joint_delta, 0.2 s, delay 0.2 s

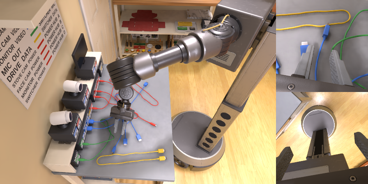R joints 141 23 -80 131 -74 54 -149, 293 -119 512, 0 0 -100, 0 -100 0, 110. L joints 87 62 -136 104 -83 -30 73, 291 635 74, -23 62 -75, 94 35 0, 29. Torso joints 891. Base. Camera -54 916 924, 39 -50 -78, -80 -60 -1

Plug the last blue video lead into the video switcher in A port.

R500499501500501500502500 L458469534440496616601500
